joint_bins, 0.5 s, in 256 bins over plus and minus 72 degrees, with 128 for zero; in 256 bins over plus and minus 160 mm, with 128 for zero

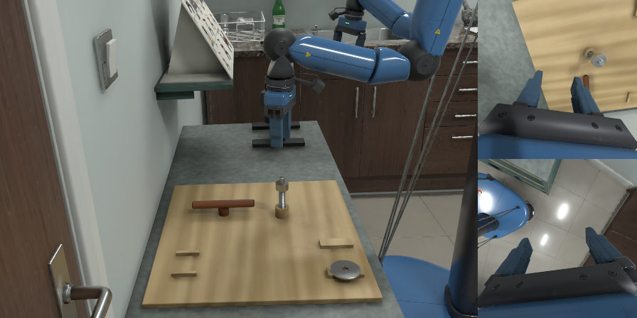R joints 46 -10 126 7 -111 90, 306 -412 1031, 15 1 -99, 72 -69 11, 94. L joints 13 6 99 0 -106 -24, 462 302 975, 0 -1 -100, 20 98 -1, 51. Torso joints 841. Base. Camera 335 1395 1408, 19 -89 -40, -98 -19 -4

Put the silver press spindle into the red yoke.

128 128 128 128 128 128 255 149 131 120 128 134 138 139 128 128 128 128
